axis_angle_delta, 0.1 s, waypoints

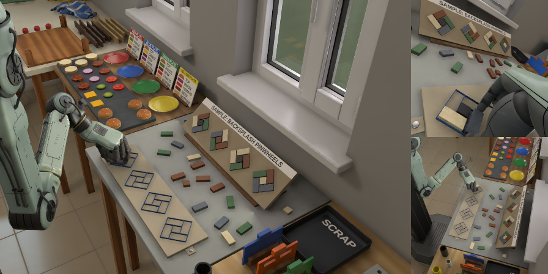R 381 185 34, 13 0 -99, 70 -71 9, 26, tips 20 24 149, 19 86 150, 8 53 81, -13 50 71. Base. Camera 51 -879 930, 44 67 -60, 84 -53 1

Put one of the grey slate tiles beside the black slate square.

position: 0.1 0.1 -0.3; rotation: -0.15 0.99 0.06 3.8; gripper: 2.7; thumb: 0.0 -0.1 0.0; index: 0.0 0.1 -0.1; middle: 0.0 0.0 0.0; ring: 0.0 0.0 0.0
